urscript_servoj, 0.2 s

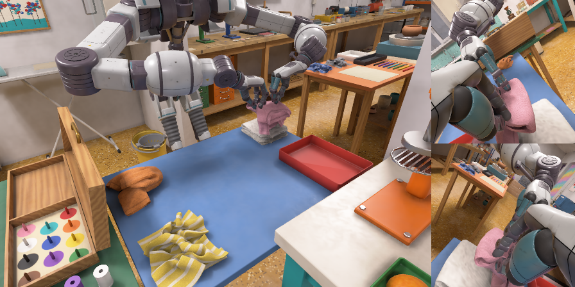R joints 94 45 -89 118 99 -35 -31, 539 61 155, -1 30 -95, 0 95 30, 0, tips 23 53 151, 35 69 154, 6 67 153. L joints 70 67 -59 117 116 -53 -59, 544 169 158, 0 -30 -95, -2 95 -30, 0, tips 13 -55 150, 28 -63 153, 6 -70 156. Torso joints 485. Base. Camera 1302 -621 585, -73 46 -51, 55 83 -5
servoj([1.6440, 0.7881, -1.5542, 2.0538, 1.7212, -0.6140, -0.5451]) # right
rq_move(255) # right
set_thumb([0.023, 0.053, 0.151]) # right
set_index([0.035, 0.069, 0.154]) # right
set_middle([0.006, 0.067, 0.153]) # right
servoj([1.2176, 1.1614, -1.0355, 2.0358, 2.0266, -0.9248, -1.0318]) # left
rq_move(255) # left
set_thumb([0.013, -0.055, 0.150]) # left
set_index([0.028, -0.063, 0.153]) # left
set_middle([0.006, -0.070, 0.156]) # left
set_torso([0.485])
set_base([0.000, 0.000, 0.0000])

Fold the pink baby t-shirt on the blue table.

servoj([1.6408, 0.7794, -1.5461, 2.0360, 1.7361, -0.6231, -0.5731]) # right
set_thumb([0.026, 0.080, 0.138]) # right
set_index([0.029, 0.048, 0.144]) # right
set_middle([0.007, 0.058, 0.149]) # right
servoj([1.2193, 1.1541, -1.0320, 2.0217, 2.0263, -0.9292, -1.0419]) # left
set_thumb([0.025, -0.083, 0.138]) # left
set_index([0.029, -0.044, 0.144]) # left
set_middle([0.007, -0.055, 0.148]) # left
